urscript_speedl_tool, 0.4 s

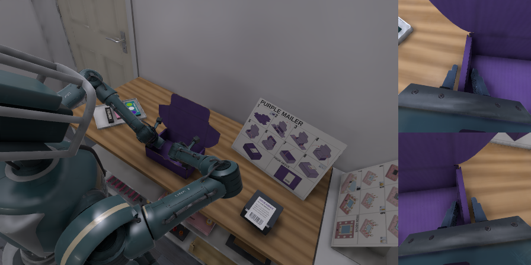R 79 792 641, 47 78 41, 83 -25 -50, 32. L -124 792 767, 17 78 60, 81 24 -53, 33. Base. Camera 821, 7 68 73, 99 -10 0

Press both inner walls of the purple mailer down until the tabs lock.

speedl(in_tool([0.027, 0.017, -0.034, 0.00, 0.00, 0.00]), a=5) # right
rq_move(181) # right
speedl(in_tool([0.024, -0.017, -0.034, 0.00, 0.00, 0.00]), a=5) # left
rq_move(178) # left
set_base([0.000, 0.000, 0.000])
